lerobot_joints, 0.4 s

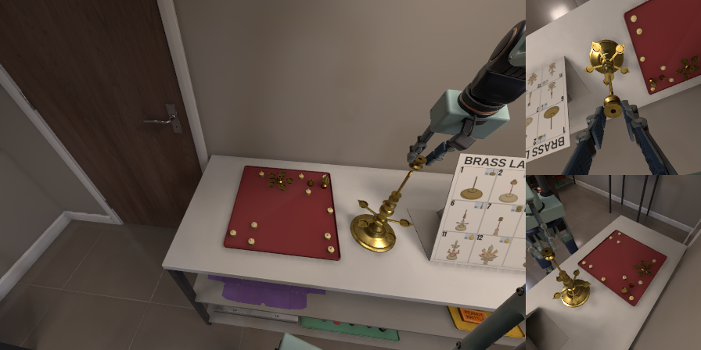R joints 0 8 -8 101 7 52 -16, 550 -41 368, 34 3 -94, -10 100 0, 30. Torso joints 408. Camera -4 166 727, 66 27 -70, 38 -93 0
{"j1.pos": -0.2, "j2.pos": 8.4, "j3.pos": -7.6, "j4.pos": 100.6, "j5.pos": 6.8, "j6.pos": 51.8, "j7.pos": -16.0, "grip.pos": 22, "t1.pos": 407.7}

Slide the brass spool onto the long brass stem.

{"j1.pos": -0.2, "j2.pos": 8.8, "j3.pos": -7.5, "j4.pos": 102.3, "j5.pos": 7.0, "j6.pos": 49.8, "j7.pos": -16.1, "grip.pos": 0, "t1.pos": 407.7}
